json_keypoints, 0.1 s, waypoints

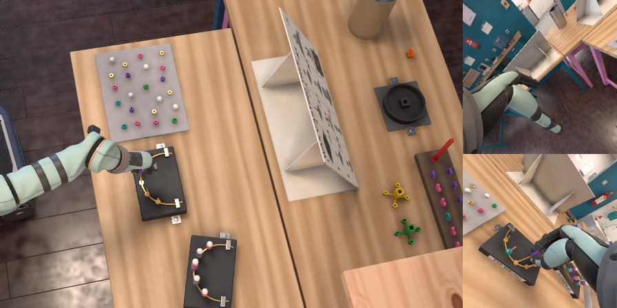R 519 -501 123, 0 0 -100, 98 -18 0, 4, tips 12 31 104, 20 47 105, 5 48 105. L 513 225 314, 0 0 -100, -100 0 0, 81, tips 13 10 103, 18 -89 104, 3 -90 105. Base. Camera 340 -1145 1874, 21 32 -92, 93 -34 9
{"right": {"points": [518.9, -500.6, 243.3, 507.1, -498.6, 123.3, 531.0, -502.9, 123.3], "thumb": [12.2, 30.8, 104.0], "index": [20.3, 46.9, 105.0], "middle": [4.8, 48.4, 104.9]}, "left": {"points": [513.5, 225.1, 434.5, 462.9, 225.2, 314.6, 563.5, 225.2, 314.4], "thumb": [12.8, 10.3, 103.3], "index": [17.8, -89.0, 104.3], "middle": [3.4, -89.5, 105.2]}, "base": [0.0, 0.0, 0.000]}

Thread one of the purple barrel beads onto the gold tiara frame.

{"right": {"points": [518.3, -501.0, 239.0, 508.7, -498.8, 119.0, 528.4, -502.4, 119.0], "thumb": [13.4, 39.2, 101.0], "index": [19.0, 42.1, 103.3], "middle": [4.9, 44.1, 103.1]}, "left": {"points": [513.1, 225.5, 434.5, 462.6, 225.6, 314.6, 563.2, 225.6, 314.4]}}
